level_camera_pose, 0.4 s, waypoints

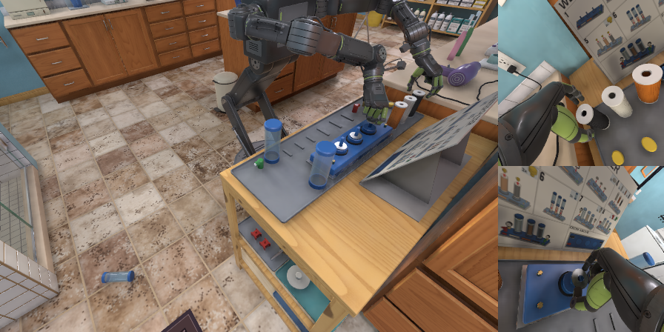R 441 506 737, -1 100 -2, 5 -2 -100, 22, tips 17 21 107, 17 71 108, 6 45 63, -10 43 56, -22 42 51. L 691 480 902, 2 100 -3, -61 4 79, 62, tips 15 -7 125, 24 -84 125, 6 -84 125, -10 -41 66, -21 -39 60. Base. Camera 1379, -2 70 71, 100 3 0
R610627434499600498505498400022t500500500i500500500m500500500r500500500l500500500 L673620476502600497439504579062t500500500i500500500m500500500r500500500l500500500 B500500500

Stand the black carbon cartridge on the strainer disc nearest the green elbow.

R610633434499600498505498400007t500507498i501492497 L673622476502600497439503579048t500493500i500508500m500508500r500500499
